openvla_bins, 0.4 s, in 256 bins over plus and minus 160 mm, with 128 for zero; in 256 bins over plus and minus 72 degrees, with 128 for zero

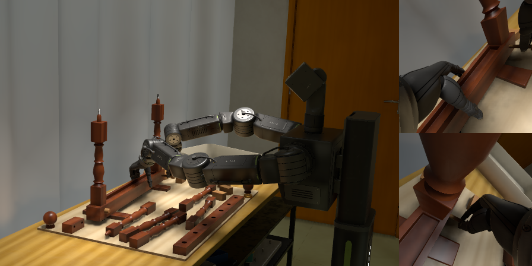R -127 177 2243, -26 97 4, 38 6 92, 0, tips 13 31 105, 14 47 105, 5 38 53, -8 36 47, -18 35 43. L -227 192 2115, 2 93 36, 72 24 -65, 81, tips 13 11 103, 20 -89 104, 5 -89 105, -8 -33 56, -18 -33 50. Base. Camera 658, 4 -98 -19

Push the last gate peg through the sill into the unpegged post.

128 128 128 128 128 128 0 128 124 130 127 131 130 128 128 128 128 128 128 128 128 128 126 124 124 128 128 128 255 128 128 128 128 128 128 128 128 128 128 128 128 128 128 128 128 128 128
